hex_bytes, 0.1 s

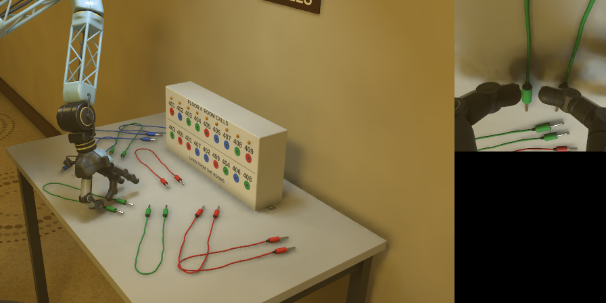R -344 865 1427, 26 96 -8, 44 -4 90, 19, tips 0 -23 158, 30 125 157, 0 20 160, -30 125 157. Base. Camera 888, 1 43 90, 100 -3 0

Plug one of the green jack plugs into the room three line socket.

80E7FE832800800800DF6800800800800800800800800800800800800800800800
